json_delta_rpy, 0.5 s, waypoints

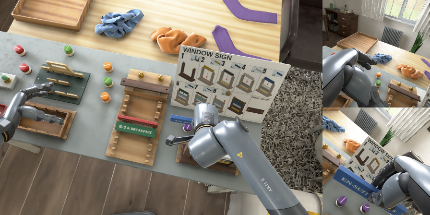R 518 -347 1131, 10 -4 -99, 95 -30 11, 7, tips 17 33 124, 24 56 125, 6 57 125, -13 42 57. L 577 80 1222, 24 -70 -67, -94 -35 3, 96, tips 17 13 122, 29 -106 123, 6 -107 125, -18 -107 121. Base. Camera 293 -209 1858, 36 -3 -93, -8 -100 0

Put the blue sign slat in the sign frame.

{"right": {"position": {"x": -78.6, "y": -75.3, "z": -10.7}, "rotation": {"roll": 0.0, "pitch": 1.2, "yaw": 0.1}, "grip": 0.00, "thumb": {"thumb_x": 2.1, "thumb_y": 15.6, "thumb_z": -5.1}, "index": {"index_x": -0.9, "index_y": -9.3, "index_z": -3.1}, "middle": {"middle_x": 0.0, "middle_y": -6.1, "middle_z": -3.0}, "ring": {"ring_x": 0.1, "ring_y": 0.0, "ring_z": -0.1}}, "left": {"position": {"x": -0.4, "y": 0.2, "z": 0.2}, "rotation": {"roll": 0.1, "pitch": 0.0, "yaw": 0.1}}, "base": {"forward": -0.1, "left": 0.0, "turn_left": 0.0}}
